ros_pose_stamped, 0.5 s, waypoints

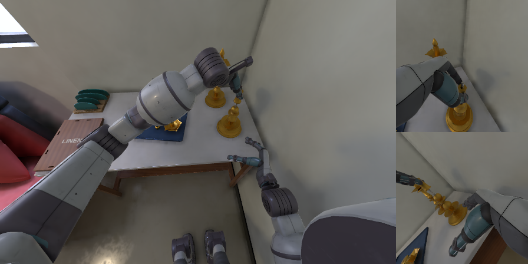R 438 -248 89, 74 57 -35, 58 -81 -8, 119, tips 21 -14 152, 30 130 154, 6 130 155. L 628 -258 264, -10 -55 -83, -98 18 0, 10, tips 22 -36 153, 24 -78 155, 9 -55 79. Camera 177 -10 650, 56 -8 -82, -13 -99 0
right_pose: {position: {x: 0.4379, y: -0.2478, z: 0.0894}, orientation: {x: -0.789, y: -0.230, z: -0.531, w: 0.204}}
right_gripper: {position: 0.1190}
right_thumb: {thumb_x: 0.0213, thumb_y: -0.0136, thumb_z: 0.1519}
right_index: {index_x: 0.0299, index_y: 0.1296, index_z: 0.1536}
right_middle: {middle_x: 0.0058, middle_y: 0.1303, middle_z: 0.1545}
left_pose: {position: {x: 0.6283, y: -0.2580, z: 0.2638}, orientation: {x: 0.612, y: -0.735, z: 0.185, w: 0.225}}
left_gripper: {position: 0.0097}
left_thumb: {thumb_x: 0.0221, thumb_y: -0.0364, thumb_z: 0.1531}
left_index: {index_x: 0.0239, index_y: -0.0777, index_z: 0.1549}
left_middle: {middle_x: 0.0090, middle_y: -0.0554, middle_z: 0.0790}

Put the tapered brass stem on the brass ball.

right_pose: {position: {x: 0.4380, y: -0.2477, z: 0.0895}, orientation: {x: -0.789, y: -0.230, z: -0.531, w: 0.204}}
right_thumb: {thumb_x: 0.0212, thumb_y: -0.0135, thumb_z: 0.1519}
right_index: {index_x: 0.0300, index_y: 0.1295, index_z: 0.1536}
right_middle: {middle_x: 0.0057, middle_y: 0.1302, middle_z: 0.1545}
left_pose: {position: {x: 0.6285, y: -0.2579, z: 0.2216}, orientation: {x: 0.613, y: -0.734, z: 0.186, w: 0.225}}
left_gripper: {position: 0.0000}
left_thumb: {thumb_x: 0.0239, thumb_y: -0.0488, thumb_z: 0.1500}
left_index: {index_x: 0.0253, index_y: -0.0653, index_z: 0.1509}
left_middle: {middle_x: 0.0089, middle_y: -0.0552, middle_z: 0.0788}
